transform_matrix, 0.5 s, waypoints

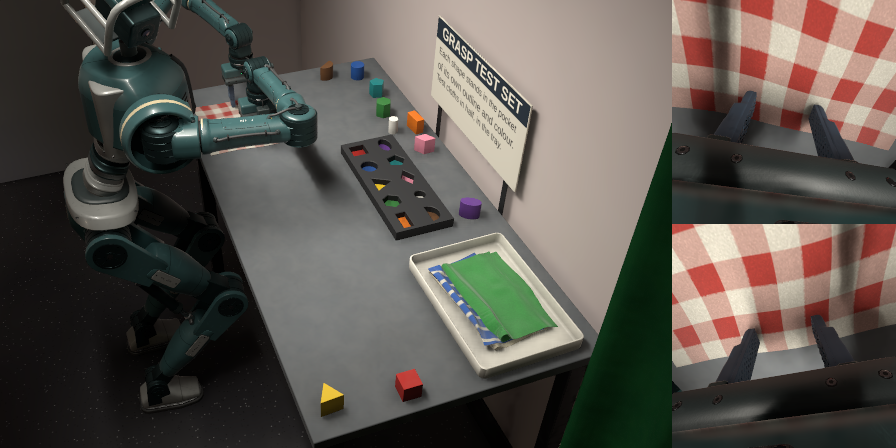R 343 26 16, 0 0 -100, 100 -3 0, 59. L 347 221 16, 0 0 -100, -100 1 0, 60. Base. Camera -94 -1715 1247, 27 71 -66, 94 -35 0
right matrix: 0.029 1.000 -0.005 0.343 1.000 -0.029 0.001 0.026 0.000 -0.005 -1.000 0.016; gripper: 0.059
left matrix: -0.005 -1.000 0.000 0.347 -1.000 0.005 0.000 0.221 0.000 0.000 -1.000 0.016; gripper: 0.060
base: 0.000 0.000 0.000

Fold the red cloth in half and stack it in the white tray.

right matrix: 0.029 1.000 -0.005 0.343 1.000 -0.029 0.000 0.026 0.000 -0.005 -1.000 0.009
left matrix: -0.005 -1.000 0.000 0.347 -1.000 0.005 0.000 0.221 0.000 0.000 -1.000 0.010
